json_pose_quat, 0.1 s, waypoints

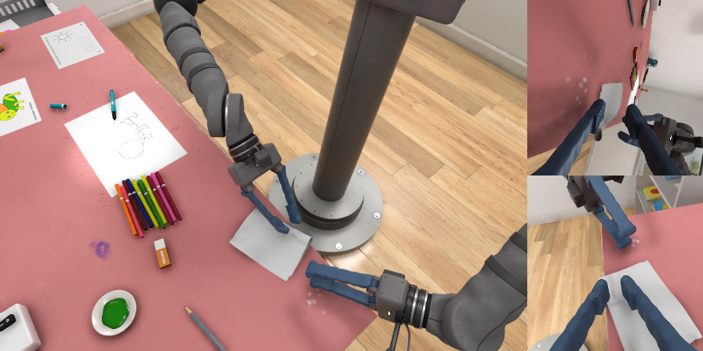R 551 49 61, 24 73 -64, 95 -32 0, 18. L 614 150 49, 11 -94 -32, 4 -32 95, 29. Camera 842 165 696, -48 -29 -83, -53 85 1
{"right": {"position": [0.551, 0.049, 0.061], "rotation": [0.250, -0.736, -0.527, -0.344], "gripper": 0.018}, "left": {"position": [0.614, 0.150, 0.049], "rotation": [0.580, 0.812, 0.046, 0.034], "gripper": 0.029}}

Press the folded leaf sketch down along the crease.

{"right": {"position": [0.551, 0.050, 0.060], "rotation": [0.247, -0.737, -0.526, -0.345]}, "left": {"position": [0.614, 0.149, 0.048], "rotation": [0.580, 0.812, 0.050, 0.037]}}
